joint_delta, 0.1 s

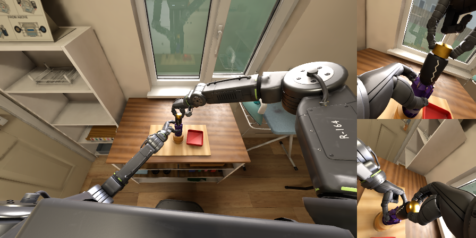R joints 98 16 -123 87 93 -24 10, 539 39 266, 0 -1 -100, 48 88 -1, 22, tips 13 21 104, 20 56 105, 5 56 104, -8 33 51, -18 33 45. L joints 6 18 -33 95 -8 -27 100, 537 47 162, 41 -76 -50, -88 -47 0, 41, tips 13 -11 104, 20 -64 106, 6 -64 105, -8 -36 47, -18 -35 43. Torso joints 879. Base. Head 5 52. Camera 129 8 762, 61 5 -79, 8 -100 0

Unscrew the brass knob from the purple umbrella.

R386518665390709327001485t501515496i499491497m500494498r500500499l500500499 L500501500501501500500485t502471493i499515496m500512497r500501501l500500500 B500500500
